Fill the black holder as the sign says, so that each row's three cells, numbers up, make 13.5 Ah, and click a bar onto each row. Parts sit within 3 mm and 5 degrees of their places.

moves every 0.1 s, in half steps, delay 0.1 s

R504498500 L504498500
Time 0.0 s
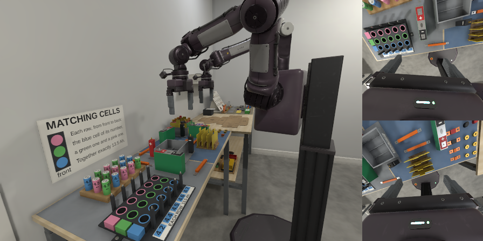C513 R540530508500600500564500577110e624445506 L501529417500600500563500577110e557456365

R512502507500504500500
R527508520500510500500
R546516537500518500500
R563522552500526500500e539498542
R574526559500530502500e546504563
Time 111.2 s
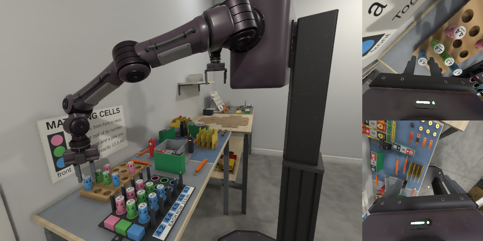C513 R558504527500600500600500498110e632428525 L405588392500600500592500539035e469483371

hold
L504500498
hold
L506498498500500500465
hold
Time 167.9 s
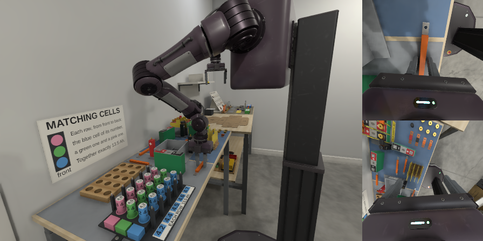C513 R558504528500600500600500498110e632428524 L521601434500600499588500453026e474494389

L500498498500500500474
hold
hold
hold
hold
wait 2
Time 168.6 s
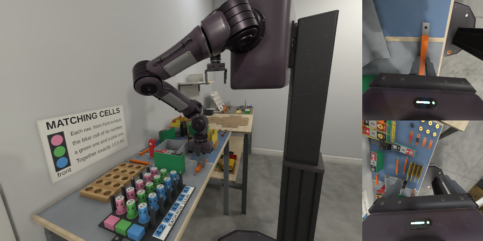C513 R559504528500600500600500498110e632428524 L521601434500600499588500453014e475494389

hold
L500478498
L500454498
L500426498e484462498
L502404496e482452500
L498394498e480442500
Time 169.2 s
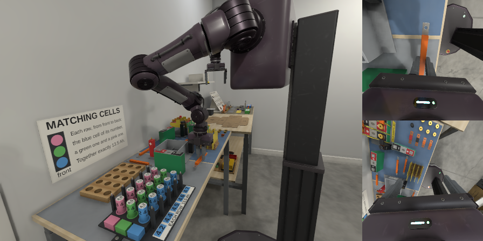C513 R558504528500600500600500498110e632428524 L521589434500600500588500453014e472490388

L488398494500498500500e480420502
L452428486500484500500e480426470
L414462480498468500500
L396484475500462500500
L392496473500462500500
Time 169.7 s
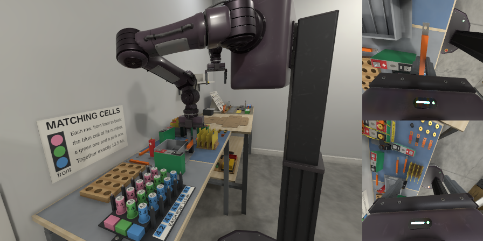C513 R559504528500600500600500498110e632428524 L511570432500600499593500464014e467473380

L394500467500462500500
L400498461500460500500
L412498448500456502500e510488426
L422500438500454502500e514488428
L430500426500450502500e520490424
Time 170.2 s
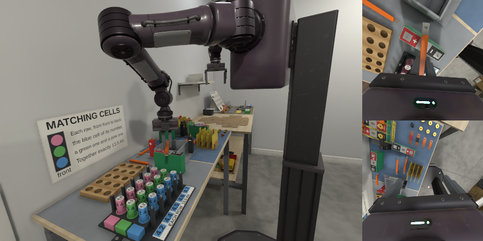C513 R558504528500600500600500498110e632428524 L480569420500600499600500507014e467469357

L434498418500450500500
L436498414500450500500
L440500412500450500500
L452498410498450500500
L463498408498452502500
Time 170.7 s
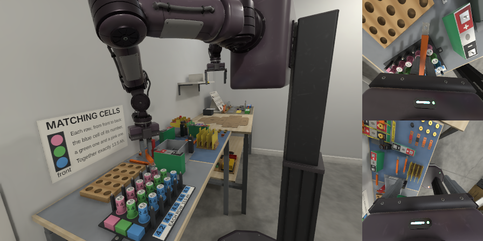C513 R558504527500600500600500498110e632428525 L464569400501600500588500548014e475467335

L477498400500456502500
L491500394500458500500
L503502394500458500500
L507506398500456500500
L509516404500464500500
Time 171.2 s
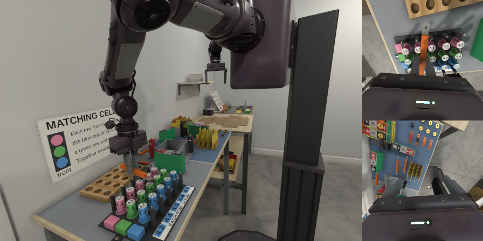C513 R558504527500600500600500498110e632428525 L458570370501600500555500583014e490465316

L510526418498474500500
L508536448498486500500
L504540476
L502526494
hold
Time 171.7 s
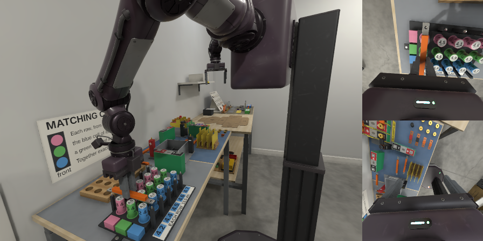C513 R558504527500600500600500498110e631428525 L460579354501600499541500591014e498464310

hold
hold
hold
hold
L502498502
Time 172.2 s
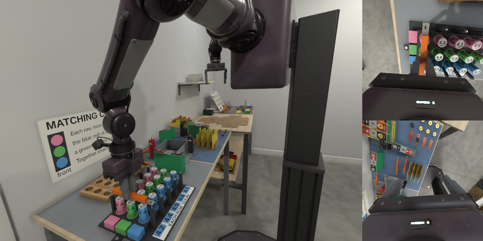C513 R558504527500600500600500498110e632428525 L460579354501600499541501591014e498464310

hold
L504498502
hold
hold
L502508498
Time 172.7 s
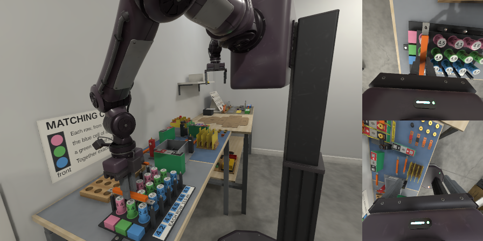C513 R558504527500600500600500498110e632428525 L460579355501600499541501591014e498464310

L502518498
L502522500
L502522500
L502522500
L502524498
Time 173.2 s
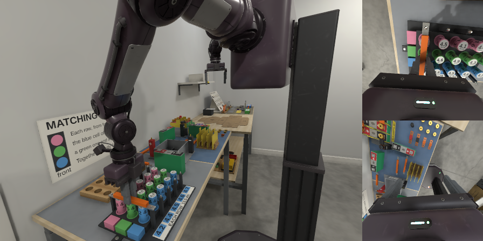C513 R558504527500600500600500498110e632428525 L460583355501600499541500591014e496465312

L502526498
hold
hold
L502526498502500500500
hold
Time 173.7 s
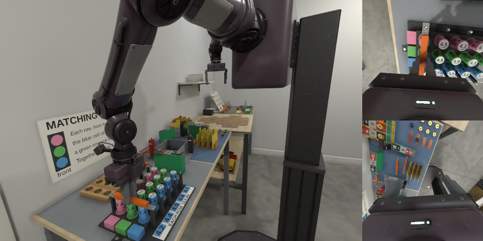C513 R559504528500600500600500498110e631428525 L460583355500600499541501591014e495465312

hold
L502518498
L502510498
L502502498
L502496498
L502494500
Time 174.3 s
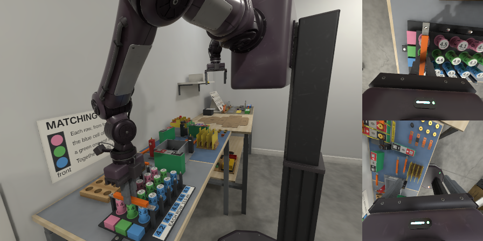C513 R558504528500600500600500498110e631428525 L460583355501600499541500591014e496465311

hold
hold
hold
L502494500500500500512
hold
hold
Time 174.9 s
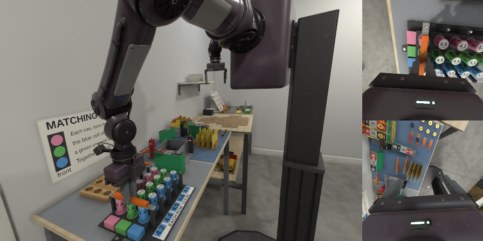C513 R558504527500600500600500498110e632428524 L460583355501600500541500591014e496465311

hold
L504496500
L502482500
L502462500
L502442500e528496484
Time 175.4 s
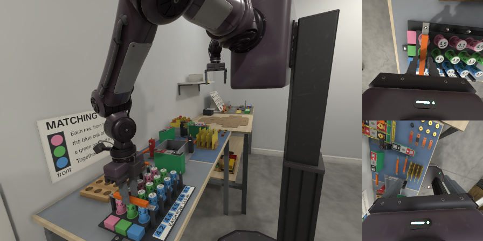C513 R558504527500600500600500498110e632428525 L460581355501600499541500591026e497465311

L504428498e532498482
L504436500e524500488
L504456500e512500494
L502480500e502500498
L500494500e498502502
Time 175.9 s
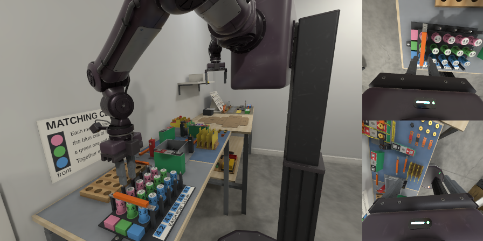C513 R558504527500600500600500498110e632428524 L460565355500600500541500591026e504464306

hold
hold
hold
hold
hold
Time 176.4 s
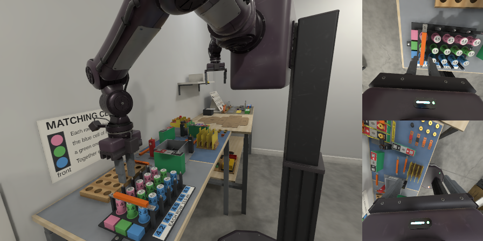C513 R558504527501600500600499498110e632428524 L460565355501600500541500591026e505464306

L504500500
hold
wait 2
B501497500
B503489502
L502498502 B506476504
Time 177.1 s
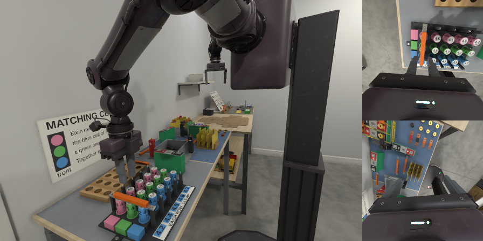C513 R558504527500600500600499498110e632428525 L460565355501600500541500591026e505464306

B509464506
B512454507
B514447508
B515443508
B515442509
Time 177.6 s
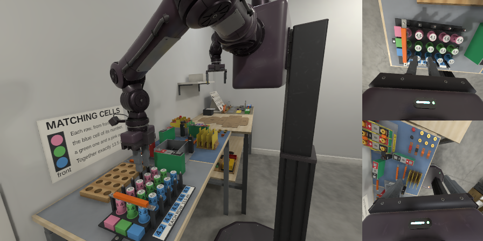C513 R564504547500600500600500500110e637429546 L469565372501600499539500592026e514464324

B515443509
B514447509
B513454507
B510463506
B507473504
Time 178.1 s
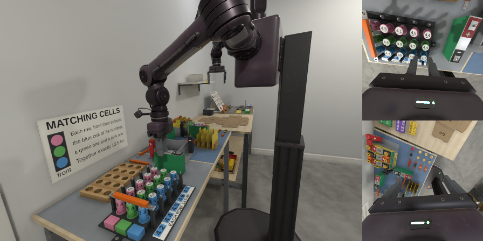C513 R570504573500600500600500504110e643428576 L481565395501600499536500593026e529464351

B504485502
hold
hold
hold
hold
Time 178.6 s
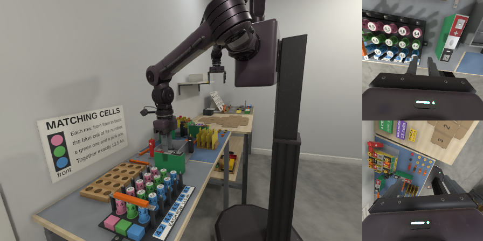C513 R571504582500600500600500504110e645428584 L484565404501600499535500594026e532464358

hold
hold
hold
hold
hold
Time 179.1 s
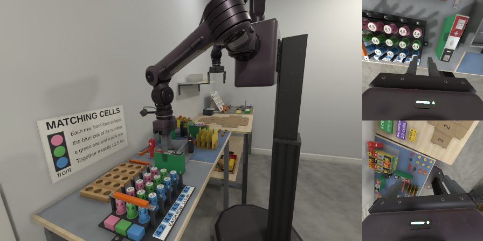C513 R571504583500600500600500504110e645428584 L484565404501600499535500594026e532464358

L505500518500508500500
L509498545500518500500
L512498573500530500500
L515498593500538500500
L518498601500542500500
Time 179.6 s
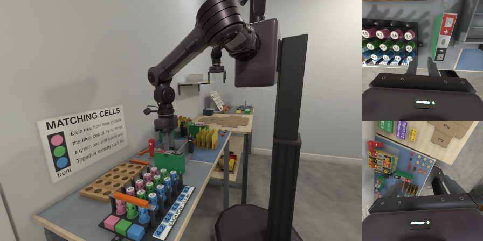C513 R571504582500600500600500504110e645428584 L485565410501600499544500590026e526464361

L518498601500542500500
L518498599502542500500
L518498599502542500500
L518498601500542500500e429504580
L518498601500542500500
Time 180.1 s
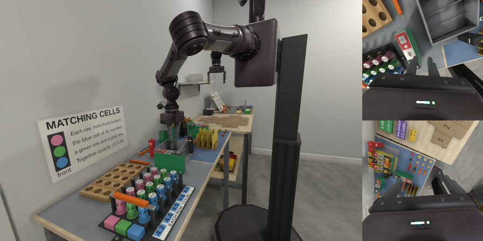C513 R571504582500600500600500504110e645428584 L490565441501600500578500562026e508467376

L516498601502542502500
L518498599502542500500
L516498599500542500500
L518498601500542500500e464504608
L518498601502542500500e474502605
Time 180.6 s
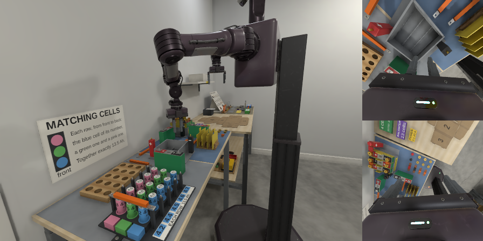C513 R571504583500600500600500504110e645428584 L494565466500600500595500530026e493469401

L516498599502542500500e482498603
L517500593500540500500
L515498585500542500500
L512498567502542500500
L509500553502540502500
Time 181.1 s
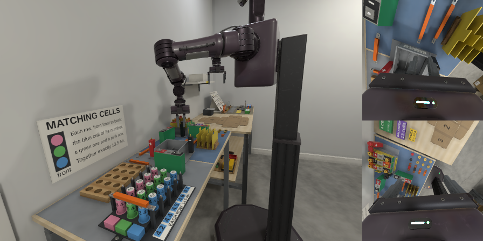C513 R571504583500600500600500504110e645428584 L498565494500600499600499490026e489469428

L509502557502530502500
L510512565502520500500
L511542555500510500500
L506572536
L503590516502500500500e518544535
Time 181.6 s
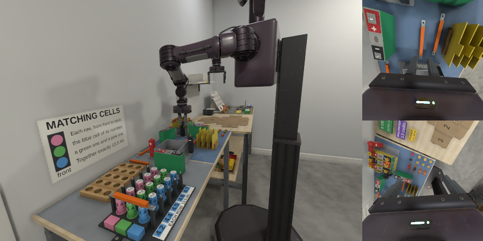C513 R572504583500600500600500504110e645428584 L501569513500600500592500462026e492472445

L502592500
L500574494
L500552496
L500524496
L502506496
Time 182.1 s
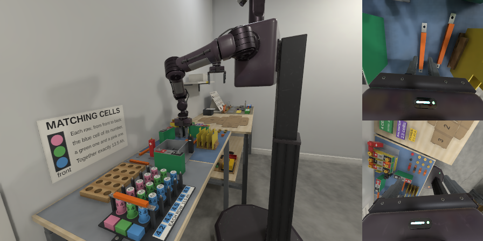C513 R571504583500600500600500504110e645428584 L501590515500600500592500462026e496483452

hold
hold
hold
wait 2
L498498496
hold
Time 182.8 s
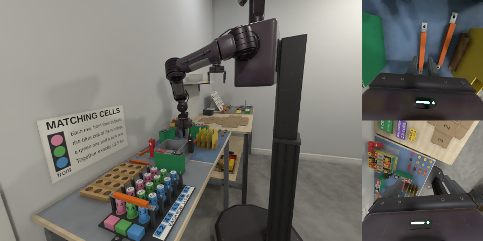C513 R571504583500600500600500504110e645428584 L501592515500600500592500462026e496483451

hold
hold
L500510500
L500522502
L502530502
L502530502
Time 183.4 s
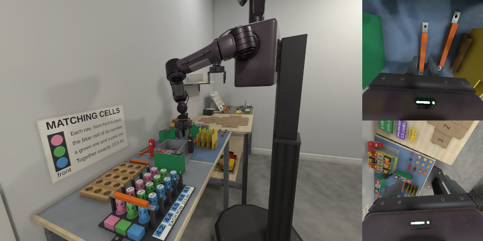C513 R572504583500600500600500504110e645428584 L501594515500600500592500462026e497485452

L502528498
L502522498
L500512496
hold
hold
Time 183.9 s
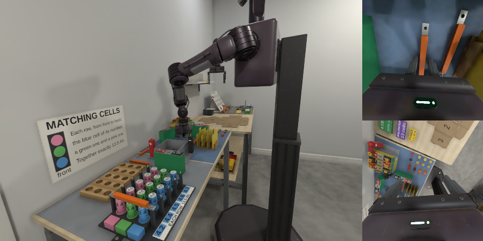C513 R571504583500600500600500504110e645428584 L501601516500600500592500462026e499489454

L500498498500500500474
hold
hold
hold
hold
hold
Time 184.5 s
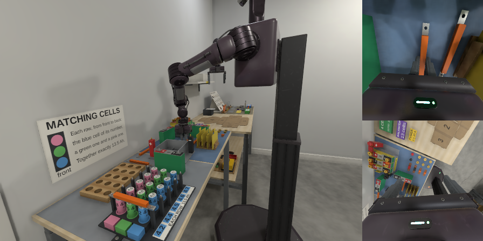C513 R571504583500600500600500504110e645428584 L501601516500600500592500462014e499489454

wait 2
L502480496
L502456496
L500428498e482460493
L502406498e479446489
L500394496e481446487
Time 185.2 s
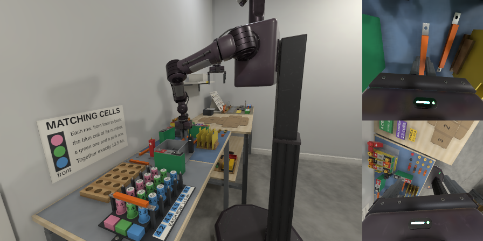C513 R571504583500600500600500504110e645428584 L501592516500600500592500462014e496484452

L498396492500498500500e483448481
L487416475500492500500
L475442450500484498500
L460468426500476498500
L449488409500470500500
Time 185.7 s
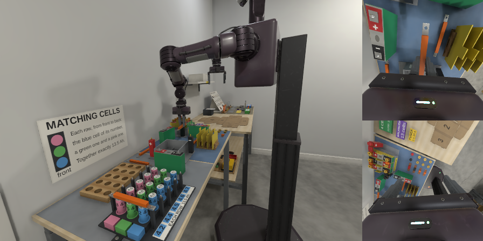C513 R572504583500600500600500504110e645428584 L498568511500600501595500468014e491471442

L448498403500468500500
L452500403500468500500e499494416
L456500403500470500500e505492416
L458500401498472500500e511494414
L462500398498470500500e515492421
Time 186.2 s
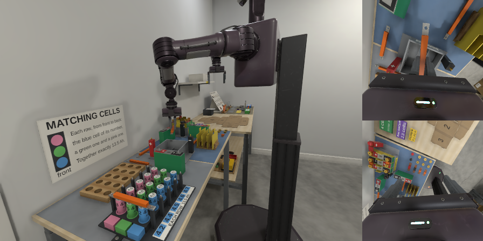C513 R571504582500600500600500504110e645428584 L485567488500600501600500494014e489469417

L466500398500466500500
L470498398500466500500
L472498396500468500500
L476498394500468500500
L476498394500470500500
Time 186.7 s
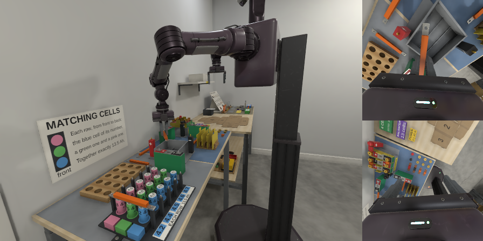C513 R571504582500600500600500504110e645428584 L475567460500600500597500524014e496468393

L478500395498470500500
L478500395498468500500
L478498395500468500500
L482498395500468500500
L486498395500470502500
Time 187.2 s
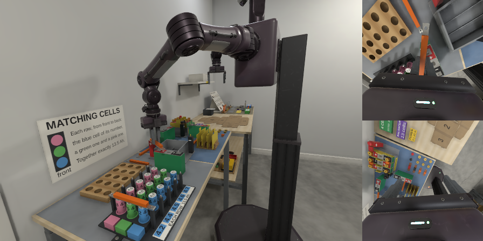C513 R571504582500600500600500504110e645428584 L468567428500600500584500555014e509467375

L488498393500472502500
L492498393500472500500
L496498394500474500500
L500500394498474500500
L502500396498472500500
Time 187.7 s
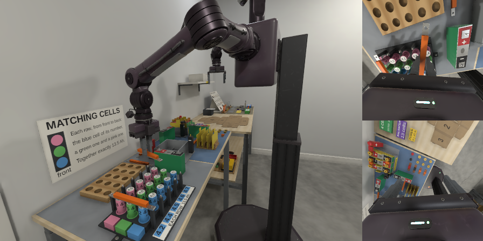C513 R571504582500600500600500504110e645428584 L464567398500600501566500576014e521465364

L502502402500468502500e529500486
L503508406500468502500e521504489
L505524414500476500500e508508498
L502540426500488500500e492504504
L503546454
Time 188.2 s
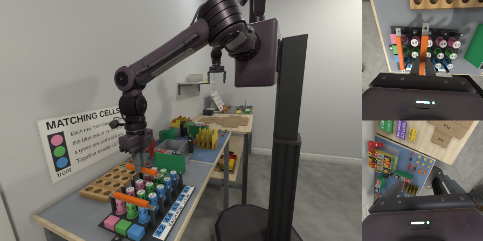C513 R571504582500600500600500504110e645428584 L464570371500600500543500590014e528465359

L503542482
L502522498
hold
hold
L504496500500498500500
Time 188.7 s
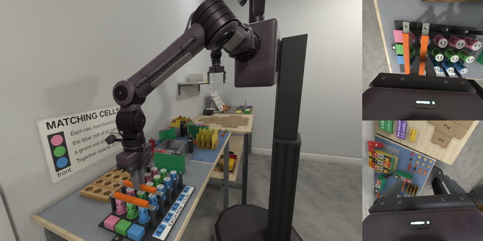C513 R571504582501600500600499504110e645428584 L464579365500600500542500591014e525465361

hold
hold
hold
hold
L504498502
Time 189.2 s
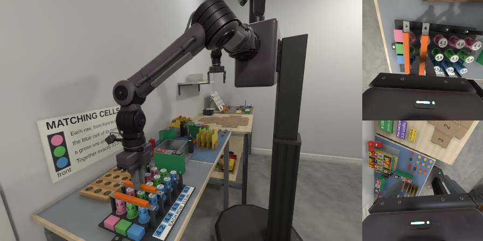C513 R571504582500600500600500504110e645428584 L464579365500600500541500591014e525465361

L506498504
hold
hold
hold
L502508502
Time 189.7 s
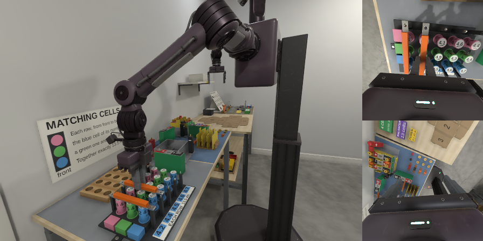C513 R571504582500600500600500504110e645428584 L465579365500600500541500591014e525465361

L502518502
L502520502
L502520502
L502520500
L502528500
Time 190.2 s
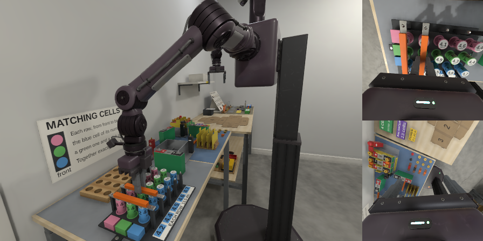C513 R571504582500600500600500504110e645428584 L465582366500600500541500591014e523466363

L502530500
hold
hold
hold
hold
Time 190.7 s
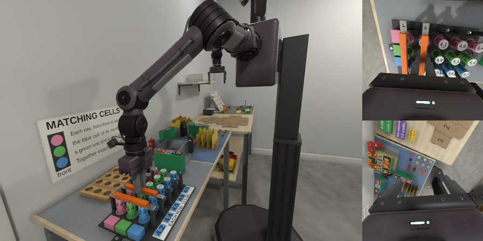C513 R572504583500600500600500504110e644428584 L465583366499600500540501591014e522466363

L502520500
L502512500
L502502500
L502496500
L502494500
hold
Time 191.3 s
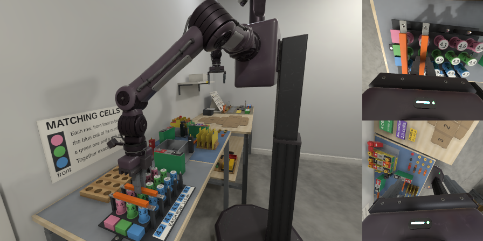C513 R571504582501600500600499504110e644428584 L465583366500600500541500591014e523466362

hold
hold
L502494502500502500512
hold
hold
hold
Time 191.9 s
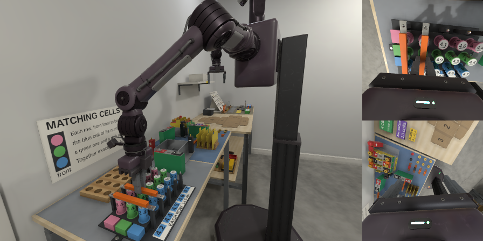C513 R571504582501600500600499504110e645428584 L465583366500600500541500591015e523466362

hold
hold
L502496500
L502476500
L502452508
L498436536
